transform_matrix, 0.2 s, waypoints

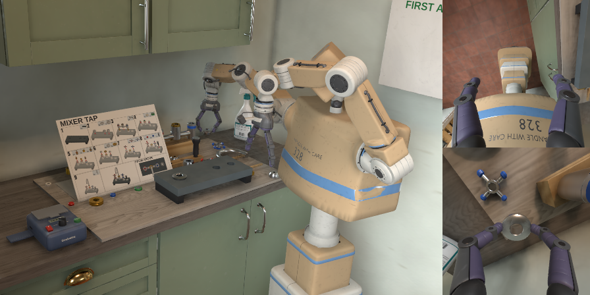R 89 -798 88, 8 -1 -100, 96 -27 8, 45, tips 0 -31 146, 0 31 147. L 282 -31 274, 0 0 -100, 0 -100 0, 126, tips 0 75 146, 0 -74 147. Base. Camera 1112 1242 864, -44 -82 -35, -89 46 6
right matrix: 0.275 0.958 0.079 0.089 0.961 -0.275 -0.014 -0.798 0.008 0.079 -0.997 0.088; gripper: 0.045; thumb: 0.000 -0.031 0.146; index: 0.000 0.031 0.147
left matrix: 1.000 0.000 -0.002 0.282 0.000 -1.000 0.002 -0.031 -0.002 -0.002 -1.000 0.274; gripper: 0.126; thumb: 0.000 0.075 0.146; index: 0.000 -0.074 0.147
base: 0.000 0.000 0.000

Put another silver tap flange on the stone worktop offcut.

right matrix: 0.274 0.955 0.110 0.080 0.962 -0.274 -0.015 -0.801 0.016 0.110 -0.994 0.104; gripper: 0.030; thumb: 0.000 -0.017 0.143; index: 0.000 0.010 0.141
left matrix: 1.000 0.000 -0.003 0.282 0.000 -1.000 0.001 -0.031 -0.003 -0.001 -1.000 0.274
